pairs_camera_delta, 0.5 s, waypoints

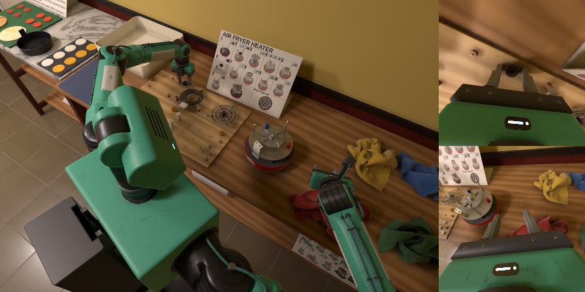R 349 81 914, 23 -28 93, 96 24 -16, 52. L -184 -340 1485, -1 58 81, 95 25 -17, 44. Base. Camera 1887, 1 -58 -81

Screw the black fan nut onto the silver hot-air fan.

R: position x=+0 y=+0 z=+0 rotation rx=+0.1 ry=-0.1 rz=-0.4 | L: position x=-1 y=-1 z=+0 rotation rx=+0.0 ry=+0.1 rz=+0.1 grip=-43 | base forward=+0 left=+0 turn_left=+0.0
